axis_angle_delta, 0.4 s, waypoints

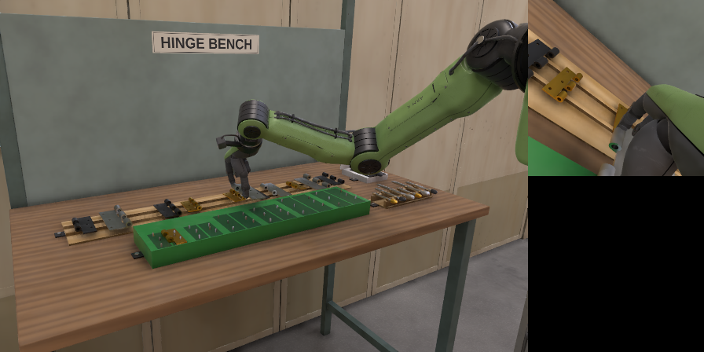R 479 -531 85, -13 -3 -99, 17 -98 1, 44, tips 15 7 124, 16 87 126, 6 45 62, -10 43 56. Base. Camera 704 467 431, -27 -92 -29, -96 27 2

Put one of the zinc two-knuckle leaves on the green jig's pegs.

position: 0.4 0.0 -0.2; rotation: 0.04 -0.64 0.77 0.6; gripper: 2.9; thumb: 0.4 3.6 -0.6; index: 0.3 -3.7 -0.7; middle: 0.0 0.0 0.0; ring: 0.0 0.0 0.0
base: -1.4 0.0 0.3
